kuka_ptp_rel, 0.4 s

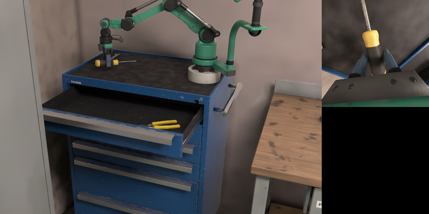R joints 28 54 117 0 90 -29, 388 -204 1012, 0 0 -100, -2 100 0, 34. Camera 782 1438 1543, -34 -85 -41, -93 37 1

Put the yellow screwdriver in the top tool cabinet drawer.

PTP_REL {A1 -11.92, A2 -7.96, A3 3.03, A4 -0.14, A5 -0.18, A6 19.76}
GRIP(23.6)
